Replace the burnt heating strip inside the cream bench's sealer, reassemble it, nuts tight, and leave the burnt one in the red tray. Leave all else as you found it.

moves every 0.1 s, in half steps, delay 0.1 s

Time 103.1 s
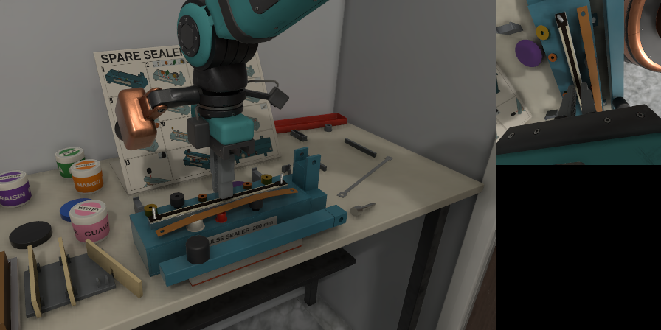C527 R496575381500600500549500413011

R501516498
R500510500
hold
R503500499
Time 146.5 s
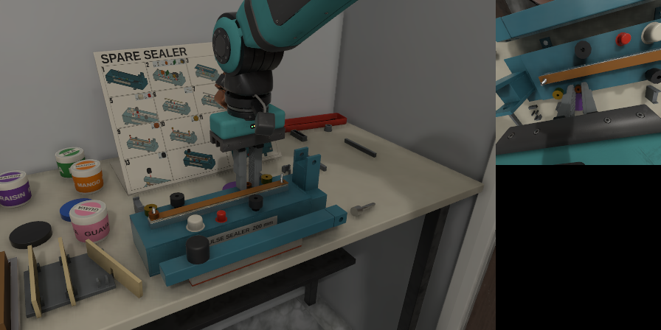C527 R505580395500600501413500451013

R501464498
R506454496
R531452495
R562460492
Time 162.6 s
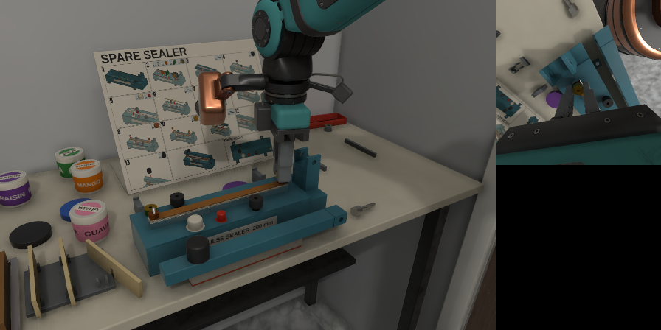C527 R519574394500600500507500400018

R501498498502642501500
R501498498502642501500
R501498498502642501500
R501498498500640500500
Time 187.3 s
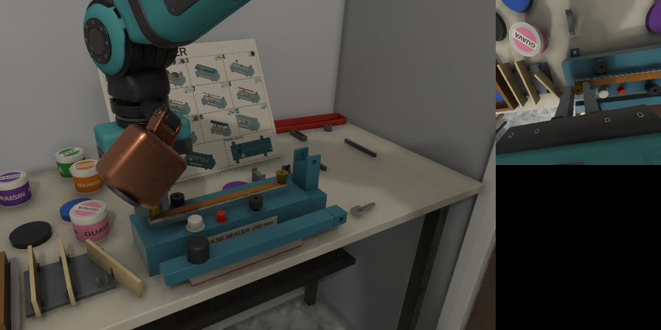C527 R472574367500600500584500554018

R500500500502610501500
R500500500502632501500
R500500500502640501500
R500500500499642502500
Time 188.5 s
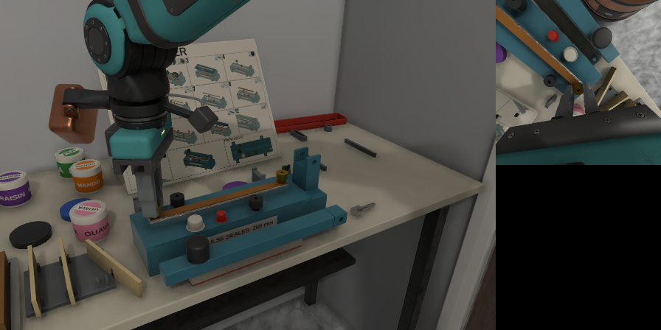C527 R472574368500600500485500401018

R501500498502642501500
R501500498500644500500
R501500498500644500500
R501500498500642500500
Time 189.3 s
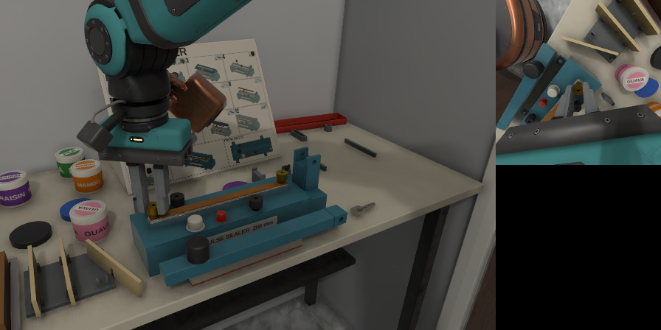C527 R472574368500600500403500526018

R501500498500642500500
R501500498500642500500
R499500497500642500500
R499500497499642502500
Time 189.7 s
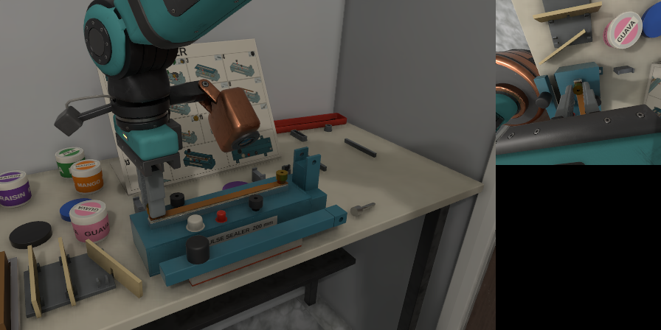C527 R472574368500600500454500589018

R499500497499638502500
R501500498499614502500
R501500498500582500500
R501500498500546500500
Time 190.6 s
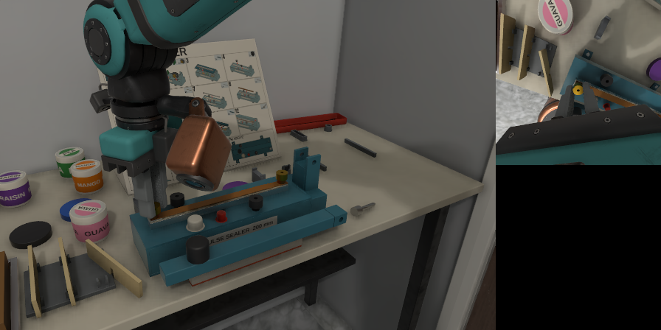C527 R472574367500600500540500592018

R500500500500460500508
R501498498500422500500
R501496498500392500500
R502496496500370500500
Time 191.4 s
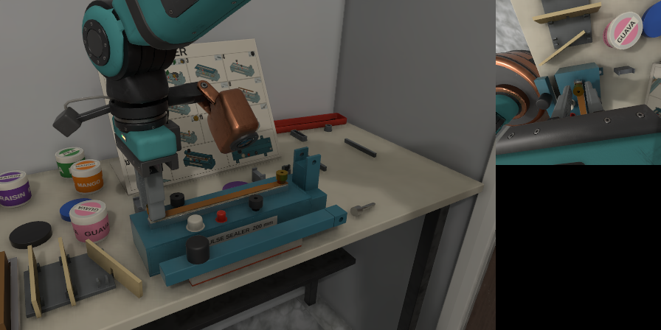C527 R472574367500600500437500578026

R503496499502360501500
R503498499500360500500
R503498499500360500500
R503498499500358500500
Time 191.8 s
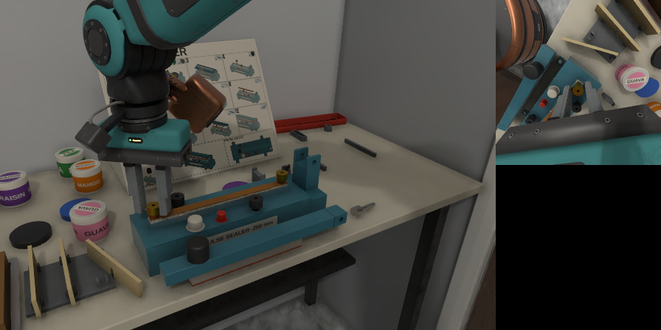C527 R472574367500600500400500506026

R501496498500358500500
R501496498500358500500
R501498498500360500500
R503498499499360502500
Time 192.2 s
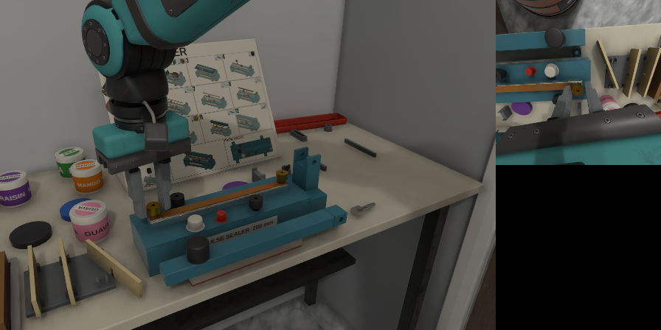C527 R472574367501600500429500429026

R503498499499360502500
R503496499499358502500
R503496499500358500500
R503496499500358500500
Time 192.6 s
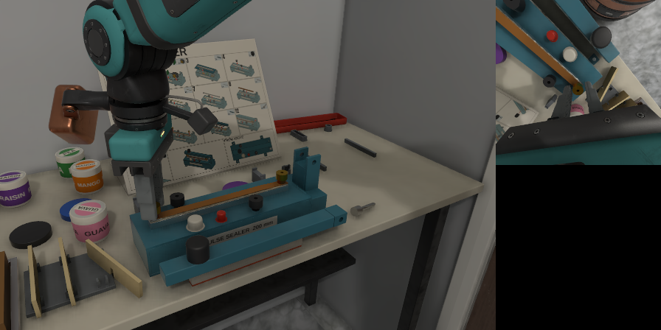C527 R472574367500600500505500400026

R503498499500360500500
R502498501500360500500
R502498501500360500500
R501498498500360500500
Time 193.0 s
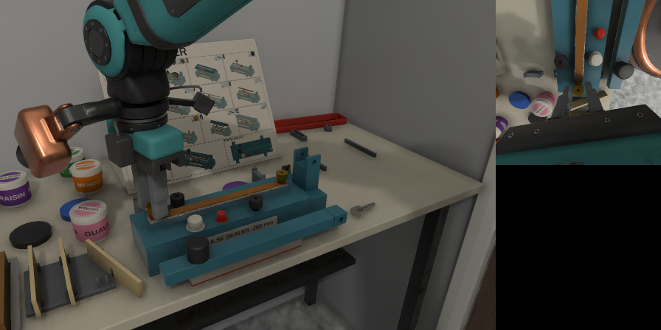C527 R472574367500600501577501436026

R501496498498360499500
R501496498498358499500
R503496499500364500500
R503498499500388500500
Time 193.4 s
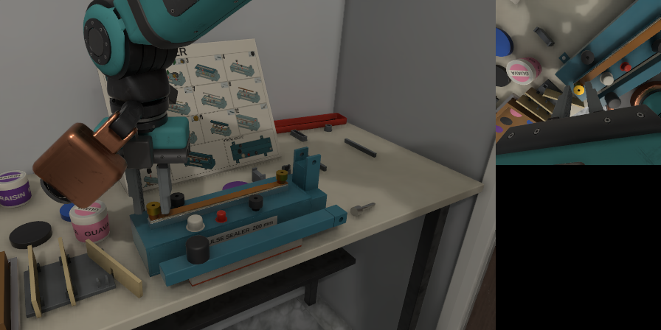C527 R472574367500600500599500515026

R503498499500422500474
R501498498501472498500
R501498498500520500500
R501498498500572500500
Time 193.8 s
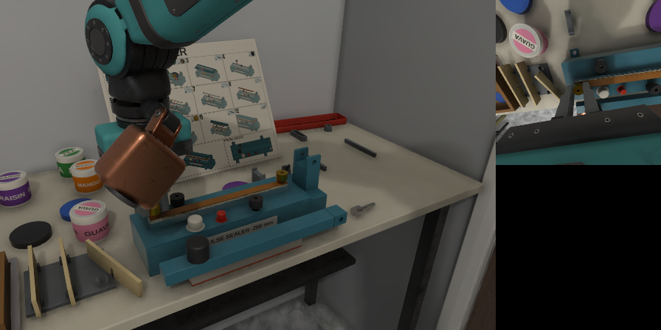C527 R472574368500600500585500553017

R501498498500610500500
R501498498500632500500
R501498498500642500500
R501498498500642500500
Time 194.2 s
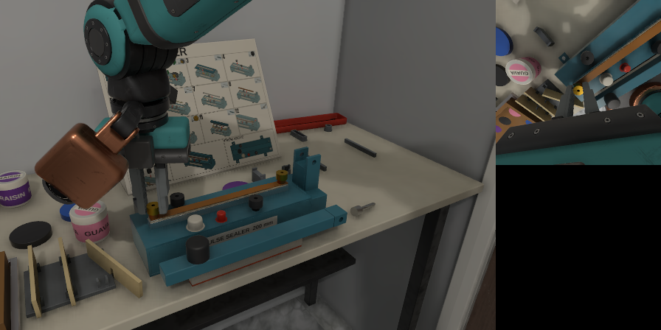C527 R472574368500600500600500495017

R501498498500642500500
R501498498500642500500
R501498498500642500500
R501498498500644500500
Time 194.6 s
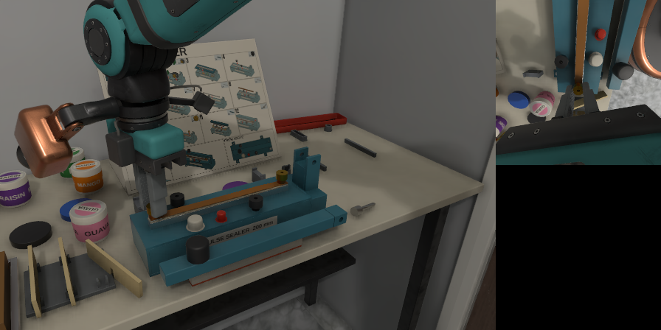C527 R472574368500600500563500423017

R501498498502642501500
R501498498502644501500
R501498498502642501500
R501498498502642501500
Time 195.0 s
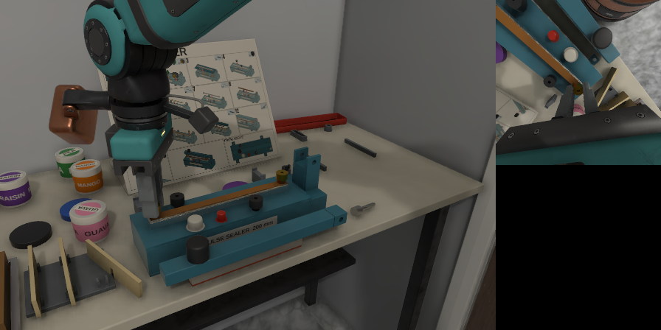C527 R472574368500600500485500401017

R501498498502642501500
R501498498502642501500
R501498498502644501500
R501498498500644500500
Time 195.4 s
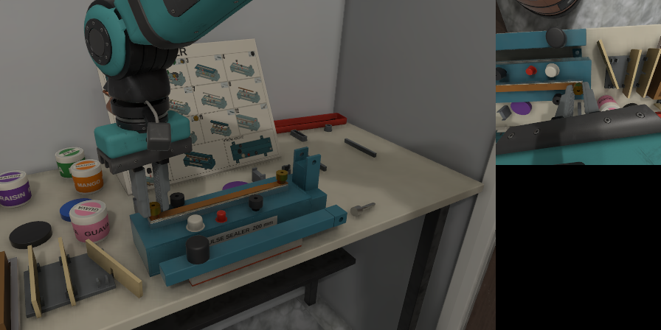C527 R472574368500600500417500445017

R501498498500644500500
R501498498500642500500
R501498498500642500500
R501498498500642500500
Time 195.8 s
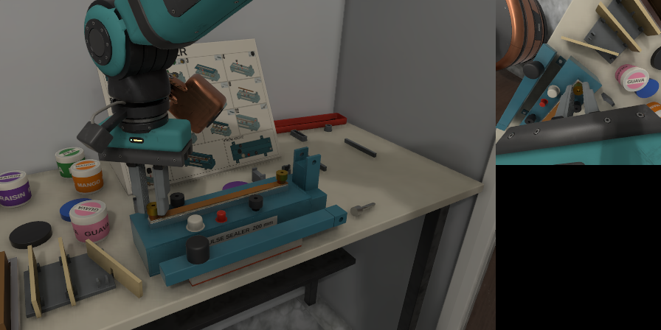C527 R472574368500600500403500525017

R501498498500642500500
R501498498500642500500
R501498498500642500500
R501498498500642500500
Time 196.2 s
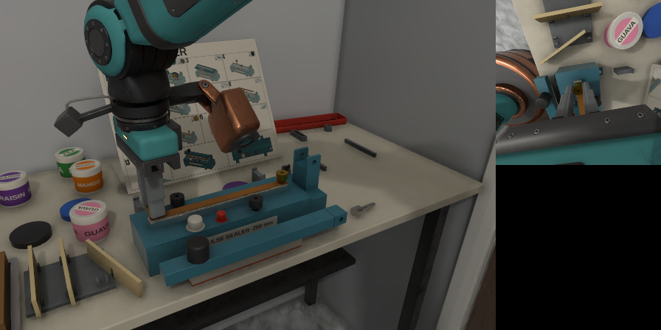C527 R472574368500600500454500589017

R501498498500638500500
R501498498500614500500
R501498498500582500500
R501498498500544500500
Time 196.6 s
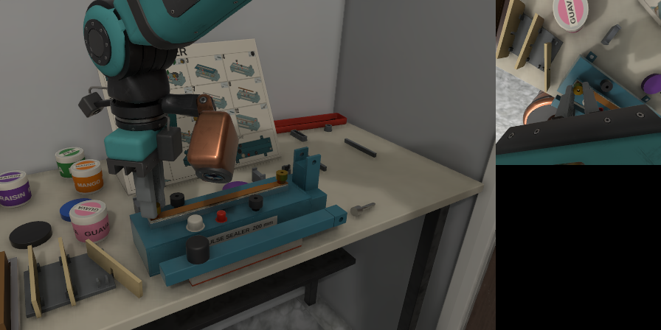C527 R472574368500600500528500596017

hold
hold
hold
R501498498500484500510
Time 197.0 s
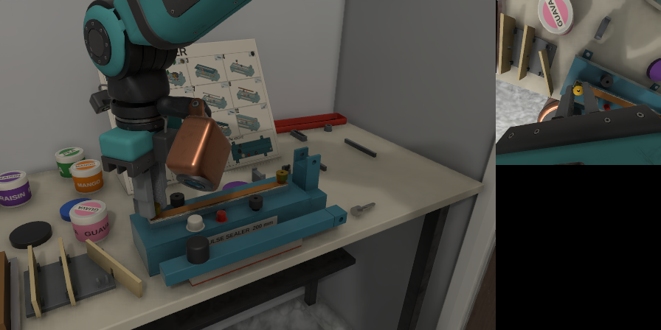C527 R472574368500600500540500592017

R501498498500462500509
R501498498500422500500
R503498499500390500500
R503496499500368500500
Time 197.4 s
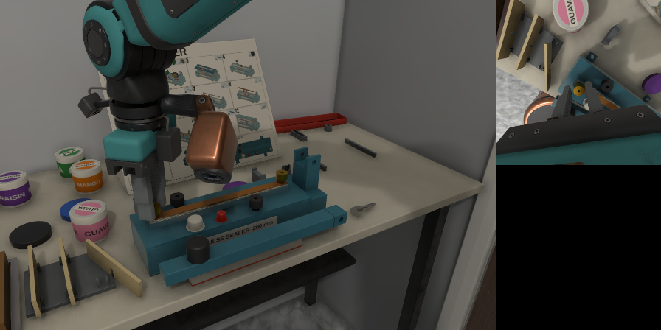C527 R472574367500600500514500599026

R503496499500360500500
R501496498502360501500
R501498498502358501500
R501498498502360501500
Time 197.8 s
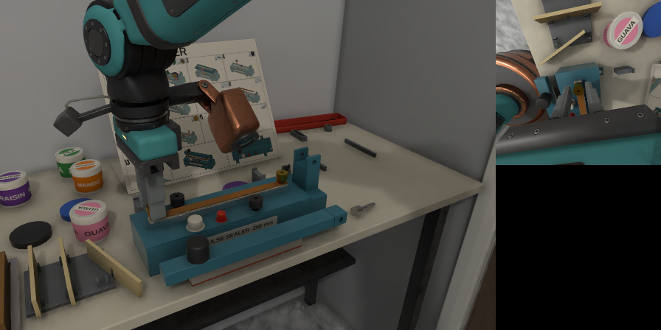C527 R472574367500600500437500578026

R503498499500358500500
R503498499500360500500
R503496499500358500500
R503496499500360500500
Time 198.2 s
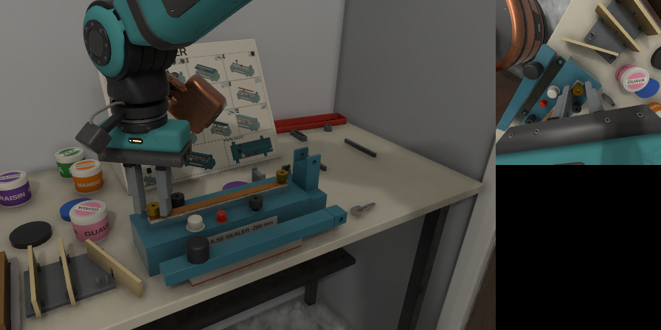C527 R472574367500600500400500506026

R503496499500358500500
R502498501500360500500
R500498500501360503500
R501498498499360502500
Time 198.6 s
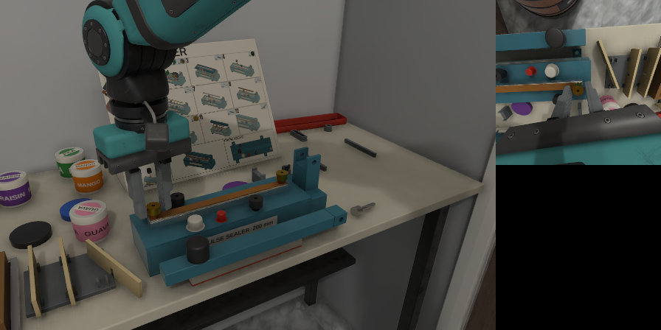C527 R472574368501600500429500430026

R503498499499358502500
R503498499500358500500
R503498499500358500500
R501496498500360500500
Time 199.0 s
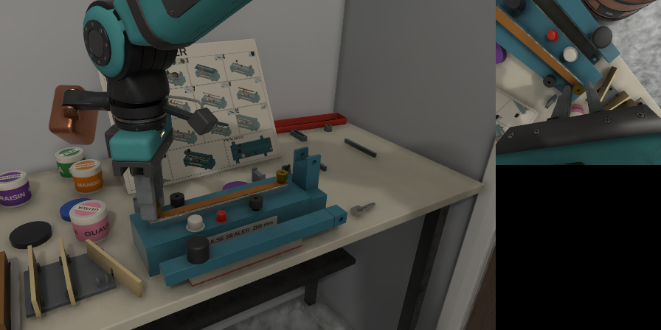C527 R472574368500600500505500400026

R503496499500360500500
R503496499500360500500
R503498499500360500500
R501498498500358500500
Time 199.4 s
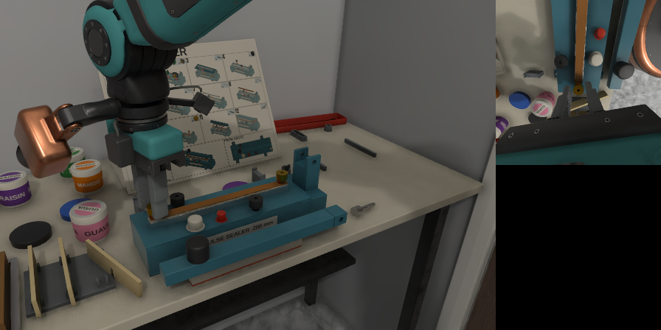C527 R472574367500600501577501436026

R501498498498358499500
R503498499498358499500
R503498499498364499500
R503498499500390500500
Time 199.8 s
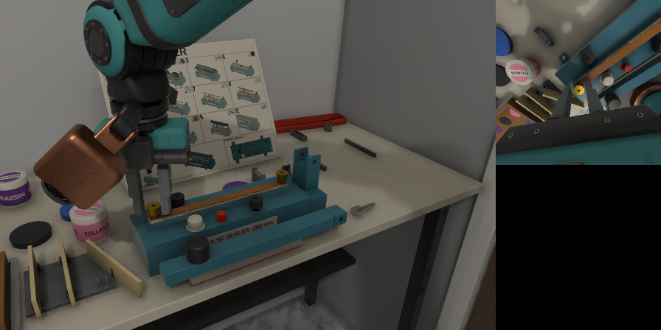C527 R472574367500600500599500515026

R501496498500424500474
R501496498500474500500
R501496498500518500500
R501496498500570500500
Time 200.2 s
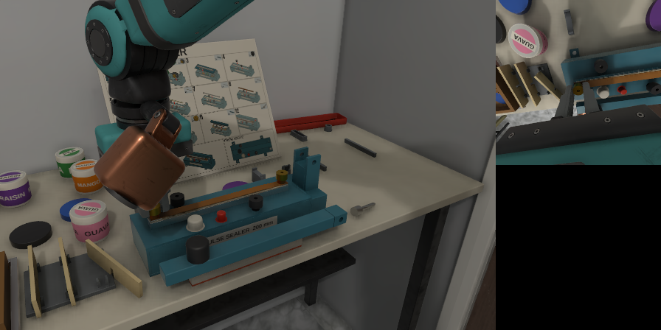C527 R472574368500600500585500553018

R501496498500610500500
R501496498500634500500
R501496498500642500500
R501496498500642500500
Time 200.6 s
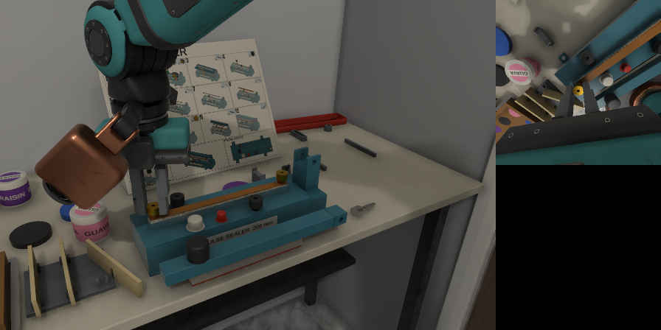C527 R472574367500600500600500495018

R501496498500642500500
R501496498502642501500
R501496498502644501500
R501496498502644501500
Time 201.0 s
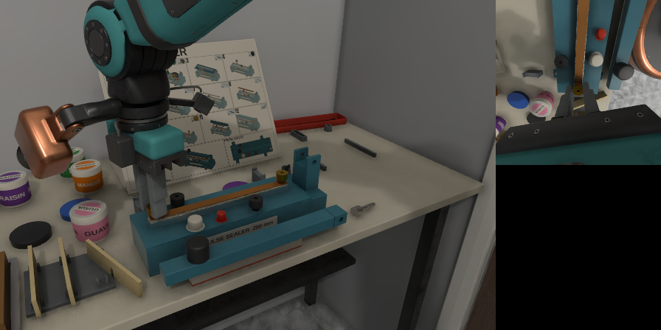C527 R472574367500600500564500423018

R501496498501644503500
R501496498502642501500
R501496498502642501500
R501496498500642500500
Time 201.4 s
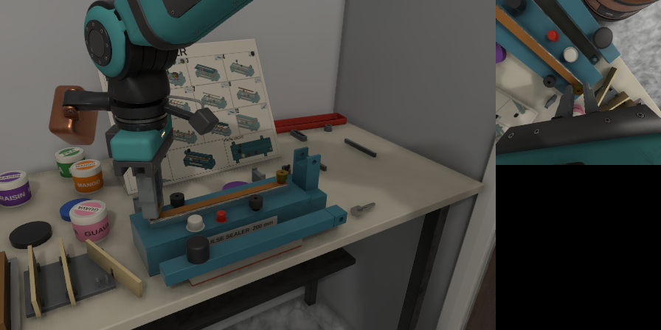C527 R472574368500600500485500401018

R501496498502644501500
R501496498502644501500
R501496498502644501500
R501496498500644500500
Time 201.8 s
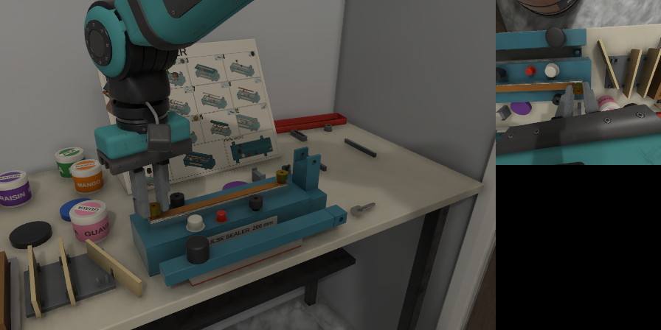C527 R472574368500600500417500445018

R501496498500644500500
R501496498500642500500
R501496498500642500500
R501496498500642500500
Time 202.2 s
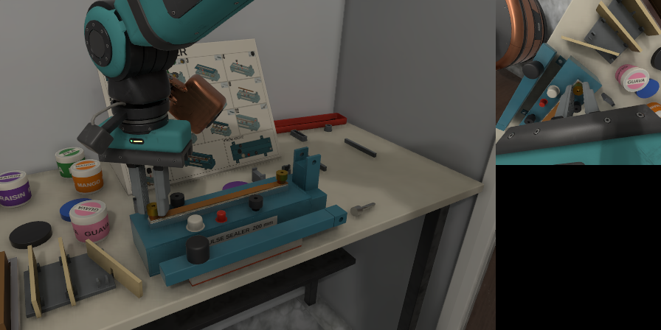C527 R472574368500600500403500525018

R501496498499644502500
R501496498499644502500
R501496498499644502500
R501496498499642502500
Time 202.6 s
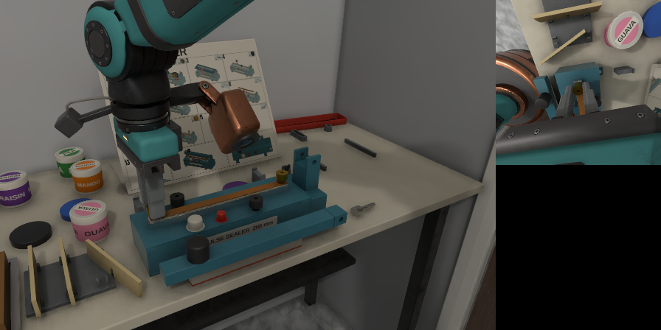C527 R472574368500600500454500589018

R501496498499636502500
R501496498499612502500
R501496498500580500500
R501496498500544500500
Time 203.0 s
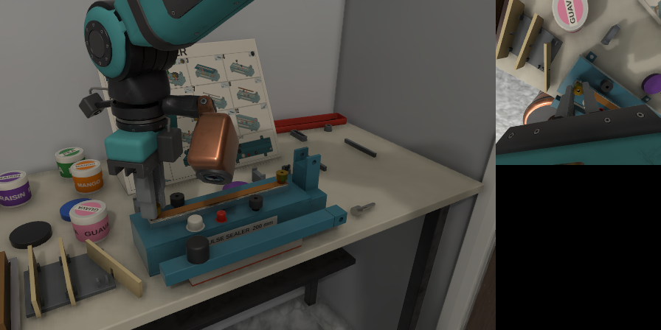C527 R472575368500600500528500596018

hold
hold
hold
R501496498499482502510
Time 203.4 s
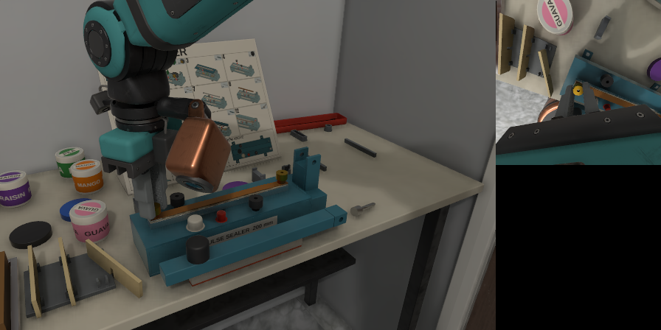C527 R472575368500600500541500591017

R501496498499460502508
R501496498500422500500
R501498498502390501500
R500498500502368501500
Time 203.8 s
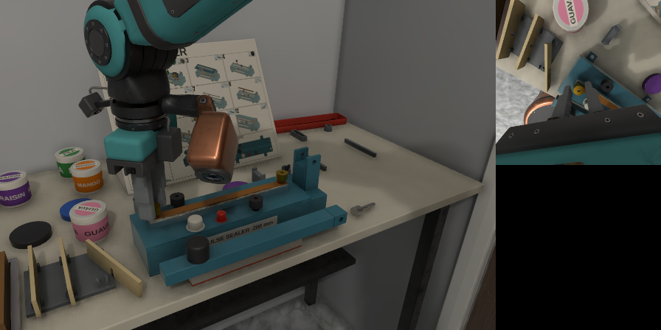C527 R472574367500600500514500599025

R503498499500360500500
R503498499500360500500
R503498499500358500500
R503498499502358501500
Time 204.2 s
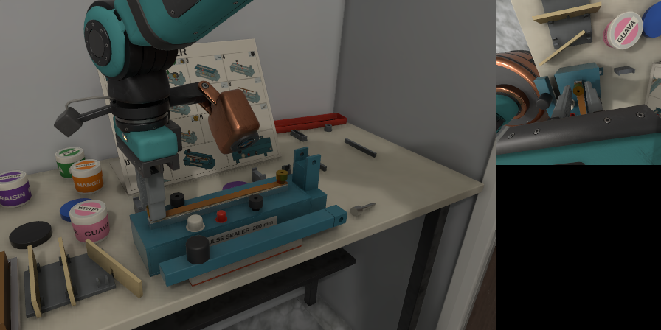C527 R472574367500600500437500578025

R503496499502358501500
R503496499502360501500
R501496498500360500500
R501498498500360500500
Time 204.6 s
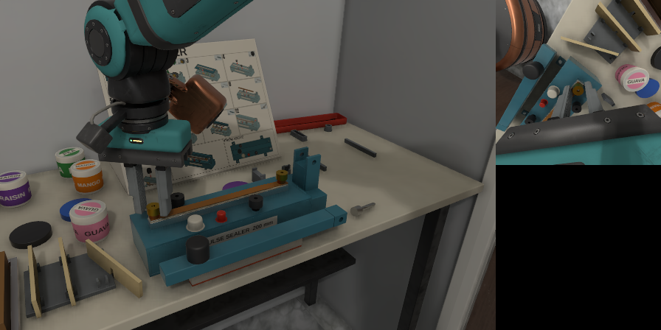C527 R472574367500600500400500506025

R501498498502358501500
R503498499502358501500
R503496499502358501500
R503498499500360500500
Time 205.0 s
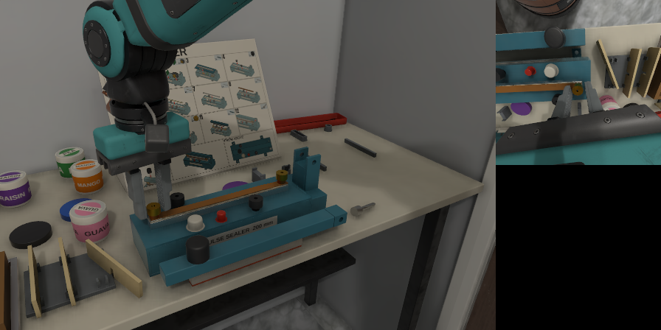C527 R472574367500600500429500429025

R503498499500360500500
R503498499500360500500
R503496499500360500500
R503496499500360500500
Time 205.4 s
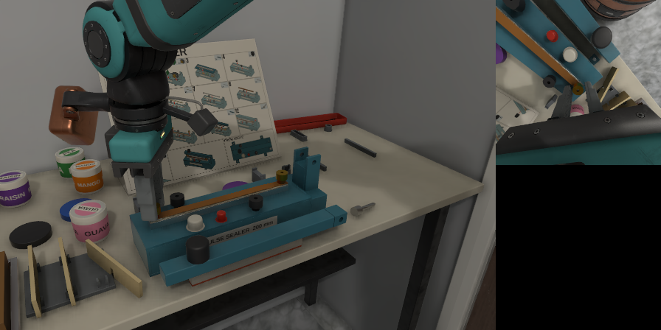C527 R472574367500600501505501400025

R501498498498358499500
R500498500498358499500
R500498500498358499500
R502498501500360500500
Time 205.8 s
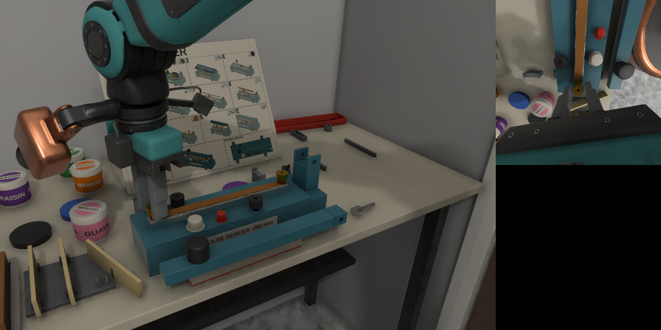C527 R472574367500600500577500437025

R503496499500360500500
R503496499500360500500
R503496499498364499500
R503498499500388500500
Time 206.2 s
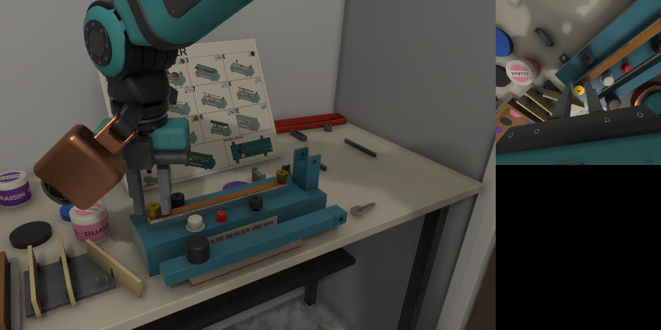C527 R472574368500600500599500514025

R501498498500424500475
R501498498500478500500
R501498498500528500500
R501498498500580500500
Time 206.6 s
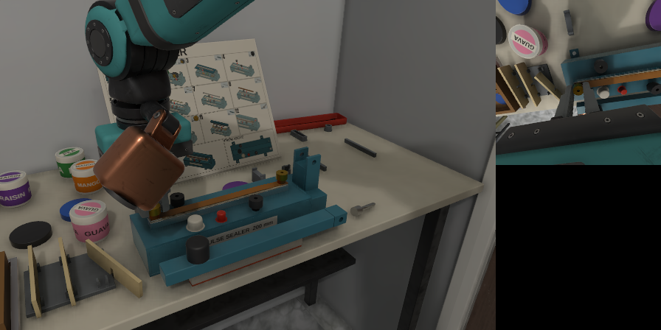C527 R472574368499600500585500552018

R501498498500614500500
R501498498500636500500
R501498498500642500500
R501498498500644500500
